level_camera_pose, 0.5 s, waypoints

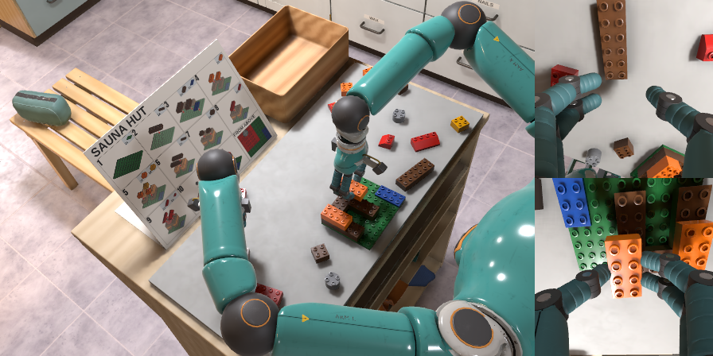R 64 1009 716, 1 100 1, -62 2 -78, 25, tips 0 -20 145, 12 22 146, -12 23 146. L -188 995 595, 0 100 -1, 15 1 99, 43, tips 0 31 146, 12 -29 146, -12 -30 147. Base. Camera 1951, -10 80 59, 99 13 0
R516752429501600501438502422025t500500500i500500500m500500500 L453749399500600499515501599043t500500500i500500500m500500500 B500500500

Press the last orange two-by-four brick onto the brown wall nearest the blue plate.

R515754426502600500438501421011t500523489i500480493m500480493 L444757396499600499507501600043i500501500
